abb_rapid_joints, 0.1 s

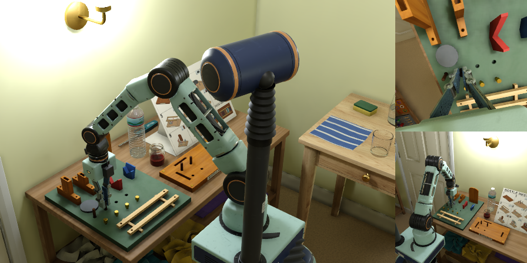R joints -12 37 3 101 -3 42 16, 518 124 835, 0 0 -100, 0 -100 0, 9. Torso joints 309. Base. Camera -569 975 1964, 53 -66 -53, -78 -62 0
MoveAbsJ [-11.7,36.7,3.3,101.2,-2.7,42.1,16.4], vmax, fine, tool0;
g_MoveTo 8.9;
Set_torso [309.1];
Set_base [0.0,0.0,0.0];

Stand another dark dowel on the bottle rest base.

g_MoveTo 0.0;
Set_base [-0.2,-0.2,0.0];
